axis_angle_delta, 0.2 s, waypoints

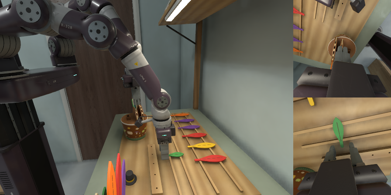R 540 -162 39, 3 0 -100, 0 -100 0, 40. L 443 -32 214, 0 0 -100, -98 -21 0, 2. Base. Camera 474 -621 413, 2 96 -30, 100 -5 -6

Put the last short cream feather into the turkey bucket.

right position: 0.1 0.0 -0.3; rotation: 0.07 -1.00 0.02 0.1
left position: -0.2 0.3 -0.5; rotation: 0.88 0.43 -0.21 0.1; gripper: 1.7
base: 0.0 0.0 0.0
